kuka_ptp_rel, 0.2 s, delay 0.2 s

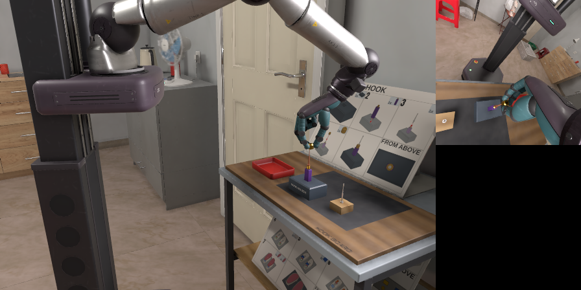R joints 19 76 38 59 -27 91 -154, 549 -2 156, 0 0 -100, -98 19 0, 6, tips 14 37 124, 23 59 126, 6 56 125, -10 43 56, -22 42 51. Torso joints 806. Base. Camera 274 -898 461, 3 95 -32, 100 -4 -3

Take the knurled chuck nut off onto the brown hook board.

PTP_REL {A1 1.30, A2 2.45, A3 -0.25, A4 -5.39, A5 5.68, A6 -3.43, A7 10.03}
GRIP(0.0)
